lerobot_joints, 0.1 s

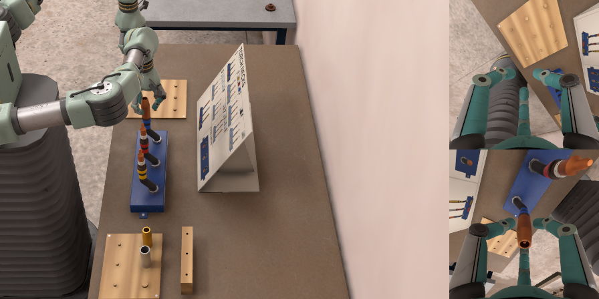R joints 99 -2 -95 81 -112 104 50, 467 101 195, -1 1 -100, -100 0 1, 35, tips 0 -26 146, 22 13 146, -22 13 146. L joints 108 64 -95 117 -118 118 14, 413 329 245, 0 0 -100, 100 0 0, 35, tips 0 26 146, 22 -13 146, -22 -13 146. Torso joints 330. Base. Camera 627 -1221 1375, 5 69 -72, 100 -3 3
{"right_j1.pos": 98.8, "right_j2.pos": -1.9, "right_j3.pos": -95.0, "right_j4.pos": 81.4, "right_j5.pos": -112.2, "right_j6.pos": 103.6, "right_j7.pos": 49.8, "right_grip.pos": 25, "right_thumb_x.pos": 0.0, "right_thumb_y.pos": -25.8, "right_thumb_z.pos": 146.4, "right_index_x.pos": 21.7, "right_index_y.pos": 13.2, "right_index_z.pos": 146.3, "right_middle_x.pos": -22.3, "right_middle_y.pos": 13.4, "right_middle_z.pos": 146.4, "left_j1.pos": 107.7, "left_j2.pos": 63.7, "left_j3.pos": -95.2, "left_j4.pos": 117.1, "left_j5.pos": -118.2, "left_j6.pos": 118.0, "left_j7.pos": 14.0, "left_grip.pos": 25, "left_thumb_x.pos": 0.0, "left_thumb_y.pos": 25.9, "left_thumb_z.pos": 146.2, "left_index_x.pos": 22.0, "left_index_y.pos": -12.6, "left_index_z.pos": 146.4, "left_middle_x.pos": -22.3, "left_middle_y.pos": -13.0, "left_middle_z.pos": 146.1, "t1.pos": 330.1, "forward.pos": 0.0, "left.pos": 0.0, "turn_left.pos": 0.0}

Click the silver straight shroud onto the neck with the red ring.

{"right_j1.pos": 101.0, "right_j2.pos": -1.8, "right_j3.pos": -94.2, "right_j4.pos": 81.2, "right_j5.pos": -110.9, "right_j6.pos": 105.1, "right_j7.pos": 48.8, "right_grip.pos": 25, "right_thumb_x.pos": 0.0, "right_thumb_y.pos": -26.0, "right_thumb_z.pos": 146.6, "right_index_x.pos": 22.5, "right_index_y.pos": 13.1, "right_index_z.pos": 146.2, "right_middle_x.pos": -21.7, "right_middle_y.pos": 13.6, "right_middle_z.pos": 146.3, "left_j1.pos": 107.8, "left_j2.pos": 63.7, "left_j3.pos": -95.2, "left_j4.pos": 117.1, "left_j5.pos": -118.2, "left_j6.pos": 118.0, "left_j7.pos": 14.0, "left_grip.pos": 25, "left_thumb_x.pos": 0.0, "left_thumb_y.pos": 25.3, "left_thumb_z.pos": 146.2, "left_index_x.pos": 21.7, "left_index_y.pos": -12.0, "left_index_z.pos": 145.8, "left_middle_x.pos": -22.7, "left_middle_y.pos": -12.2, "left_middle_z.pos": 146.0, "t1.pos": 330.1, "forward.pos": 0.1, "left.pos": -0.1, "turn_left.pos": 0.0}
